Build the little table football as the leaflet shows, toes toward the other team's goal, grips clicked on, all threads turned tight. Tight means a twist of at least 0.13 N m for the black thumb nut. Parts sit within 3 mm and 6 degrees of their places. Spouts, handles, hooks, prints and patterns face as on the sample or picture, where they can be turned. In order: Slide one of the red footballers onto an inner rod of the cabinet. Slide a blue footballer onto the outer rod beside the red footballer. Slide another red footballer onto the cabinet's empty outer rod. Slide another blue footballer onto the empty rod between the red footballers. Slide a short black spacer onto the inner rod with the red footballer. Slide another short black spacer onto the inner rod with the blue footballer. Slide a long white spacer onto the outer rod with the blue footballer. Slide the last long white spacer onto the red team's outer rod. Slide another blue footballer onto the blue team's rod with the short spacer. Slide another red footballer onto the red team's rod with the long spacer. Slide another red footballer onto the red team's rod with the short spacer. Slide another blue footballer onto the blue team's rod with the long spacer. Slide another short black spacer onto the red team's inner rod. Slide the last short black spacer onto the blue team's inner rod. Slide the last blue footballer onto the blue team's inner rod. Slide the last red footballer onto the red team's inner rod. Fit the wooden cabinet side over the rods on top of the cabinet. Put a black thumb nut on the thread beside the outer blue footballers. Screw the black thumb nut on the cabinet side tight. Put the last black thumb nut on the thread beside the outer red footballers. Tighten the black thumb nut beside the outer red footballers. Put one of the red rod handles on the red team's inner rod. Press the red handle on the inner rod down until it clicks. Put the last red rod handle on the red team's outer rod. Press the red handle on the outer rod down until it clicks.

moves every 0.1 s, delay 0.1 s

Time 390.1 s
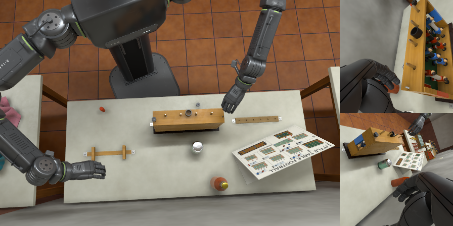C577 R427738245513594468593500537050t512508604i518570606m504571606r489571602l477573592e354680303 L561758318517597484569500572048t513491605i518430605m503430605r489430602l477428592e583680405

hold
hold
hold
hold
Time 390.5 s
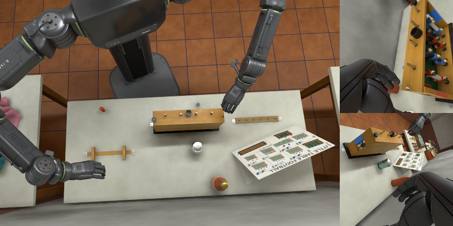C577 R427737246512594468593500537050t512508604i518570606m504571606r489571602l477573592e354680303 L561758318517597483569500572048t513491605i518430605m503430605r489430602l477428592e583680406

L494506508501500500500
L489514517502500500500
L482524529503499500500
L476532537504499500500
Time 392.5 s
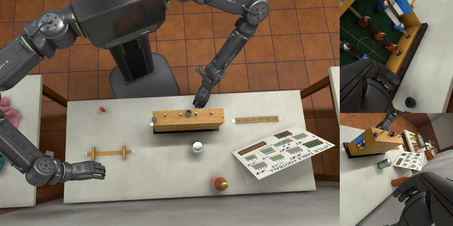C577 R427738245513594468593500537050t512508604i518570606m504571606r489571602l477573592e354680303 L533808335500600501545499589048t513491605i518430605m503430605r489430602l477428592e575712399

hold
L500500500499500500500
hold
hold
hold
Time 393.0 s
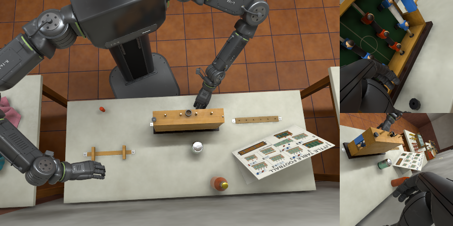C577 R427737246513594468593500537050t512508604i518570606m504571606r489571602l477573592e354680303 L534808334500600500545500589048t513491605i518430605m503430605r489430602l477428592e575712398

L500510500t500495500i500505500m500505500r500505500l500504500
L500520499
L500529499i500505500m500505500r500505500
L500531499t500496500i500505500m500505500r500505500l500503500
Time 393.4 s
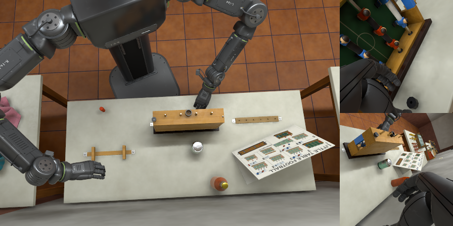C577 R427737246513594468593500537050t512508604i518570606m504571606r489571602l477573592e354680303 L534813333500600500545500589039t513487605i518435605m503435605r489434602l477432592e573716397

L500528500t500496500i500505500m500505500r500505500l500503500
L500522500t500496500i500505500m500505500r500506500l500503500
L500513501t500496500i500505500m500505500r500506500l500503500
L499506501t500496500i500505500m500505500r500506500l500503500
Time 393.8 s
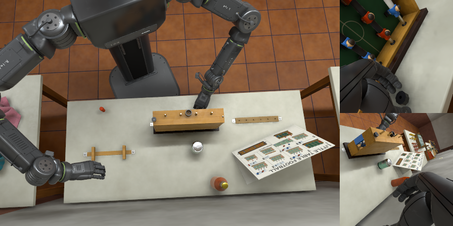C577 R427737246513594468593500537050t512508604i518570606m504571606r489571602l477573592e354680303 L534821333499600500545500589029t513483605i518441605m503441605r489441602l477436592e569721395

Lt500495500i500506500m500505500r500506500l500504500
Lt500495500i500506500m500505500r500506500l500504500
Lt500495500i500506500m500505500r500506500l500504500
Lt500495500i500506500m500505500r500506500l500505500
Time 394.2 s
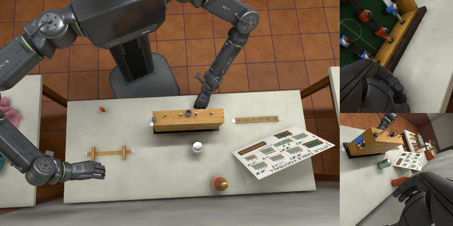C577 R427737246513594468593500537050t512508604i518570606m504571606r489571602l477573592e354680303 L534822333500600500545500589017t513477605i518448606m503447605r489449603l477441592e569722396

Lt500497500i500506500m500505500r500506500l500505500
Lt500496499i500502499m500501500l500507500
Lt500490497i499504498m500501499l500509500
Lt501484495i499506497m501502498
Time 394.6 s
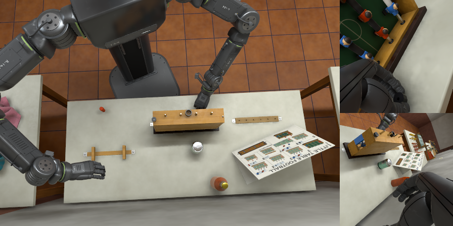C577 R427737246513594468593500537050t512508604i518570606m504571606r489571602l477573592e354680303 L533822333500600500545500589015t513477605i518450606m503449606r489454603l477447592e569722396

Lt501484495i499508497m501504498
Lt501488496i500507497
Lt500492498i500506498
hold
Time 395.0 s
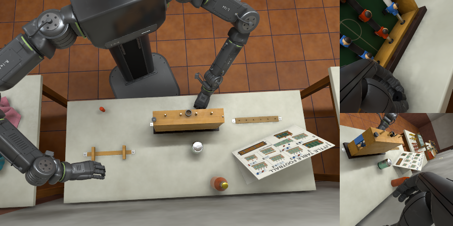C577 R427737246513594468593500537050t512508604i518570606m504571606r489571602l477573592e354680303 L534822333500600500545500589013t513474604i518450605m504447605r489454603l477453592e569722396

L500497501
L500491501m500504498
L500480502500499498500
L500466504502497495500
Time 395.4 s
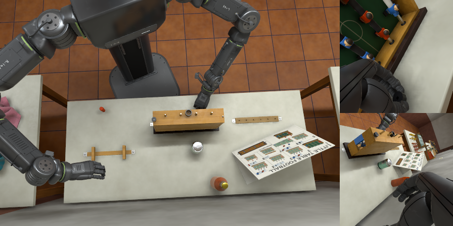C577 R427738246513594468593500537050t512508604i518570606m504571606r489571602l477573592e354680303 L534819333500600500544500590013t513475604i518450605m503448605r489454603l477453592e570720396

L499452509504492492500
L500441515506487490500t501490497e516470521
L503434516506482490500t501488497i499506498e515468522
L508430512506479491500t501487496i499507498m500505499
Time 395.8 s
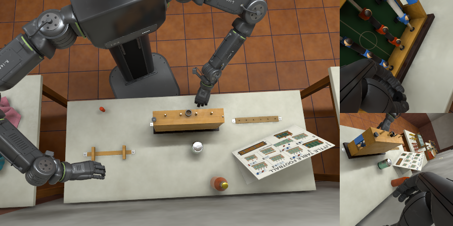C577 R427737246513594468593500537050t512508604i518570606m504571606r489571602l477573592e354680303 L534802337510599506533491594013t513475604i518450605m503448605r489454603l477453592e575711403

L513429502505477494500t501486495i499508497m500505498
L517430492503477496500t501487496
L521434480501478499500
L524439471500479500500
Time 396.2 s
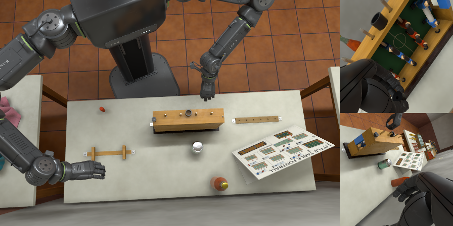C577 R427737246513594468593500537050t512508604i518570606m504571606r489571602l477573592e354680303 L538781337513598513510486598013t513474604i518450605m503448605r489455602l477453592e578703407

L527445462498480502500
L528451455496481503500
L530462449493481504500
L530476445490482505500t500489497i500507498e500503475
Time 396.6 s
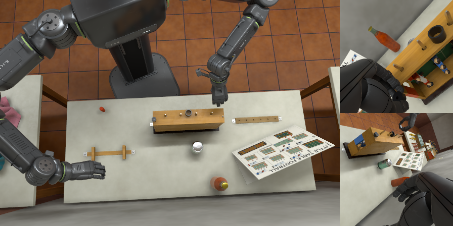C577 R427737246513594468593500537050t512508604i518570606m504571606r489571602l477573592e354680303 L548762321507599512485489598013t513474604i518450605m503448605r489455602l477453592e580698402

L526494452489484505500t500492498i500506499m501504499e498507477
L518510466490488504500t500490497i500506498m501504498
L510517482492492503500t500488496i499507497m501505498
L504514494t500486496i499508497
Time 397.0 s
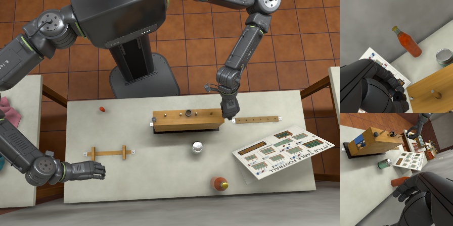C577 R427738245513594468593500537050t512508604i518570606m504571606r489571602l477573592e354680303 L555762308501600503471497596013t513475604i518450605m503448605r489455602l477453592e580699397

hold
Lt500491498i500505499m500504499
Lm500504498
hold
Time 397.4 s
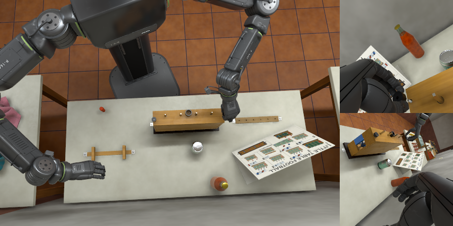C577 R427737246513594468593500537050t512508604i518570606m504571606r489571602l477573592e354680303 L555764307500600500469500595013t513475604i518450606m503447605r489455602l477453592e579701397

Li499506498
L499501501
L498503501499500500500
L498504500
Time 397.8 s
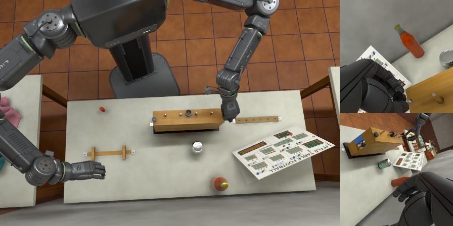C577 R427737246513594468593500537050t512508604i518570606m504571606r489571602l477573592e354680303 L555765307500600500469500595013t513475605i518450606m503448605r489455602l477453592e579702397

L498504500499500501500
L498504500499500501500
L498504501
L499504501
